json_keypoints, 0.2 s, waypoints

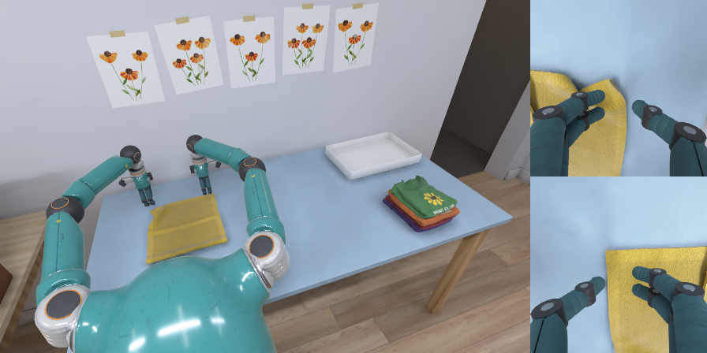R 675 -122 62, 4 0 -100, -100 1 -4, 32, tips 0 -25 146, 12 24 146, -12 24 146. L 677 118 75, 7 0 -100, 100 -1 7, 32, tips 0 25 146, 12 -24 147, -12 -24 147. Base. Camera -340 -129 843, 77 -20 -60, -30 -95 -6
{"right": {"points": [670.8, -122.1, 181.8, 700.8, -122.1, 62.8, 649.3, -121.7, 61.0], "thumb": [0.0, -24.9, 145.6], "index": [11.5, 24.0, 146.4], "middle": [-11.5, 23.5, 146.4]}, "left": {"points": [667.7, 117.8, 194.5, 702.5, 117.3, 76.7, 650.8, 117.7, 72.9], "thumb": [0.0, 24.9, 145.5], "index": [11.5, -24.1, 146.6], "middle": [-11.5, -24.1, 146.8]}, "base": [0.0, 0.0, 0.000]}

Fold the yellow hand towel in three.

{"right": {"points": [673.8, -122.8, 179.9, 702.8, -122.2, 60.6, 651.6, -121.9, 59.2], "thumb": [0.0, -24.8, 144.9], "index": [11.5, 24.1, 146.4], "middle": [-11.5, 23.3, 147.0]}, "left": {"points": [668.8, 115.5, 191.5, 702.1, 116.7, 73.4, 650.6, 113.9, 70.2], "index": [11.5, -24.2, 146.5], "middle": [-11.5, -24.2, 146.8]}, "base": [-0.1, 0.0, 0.000]}
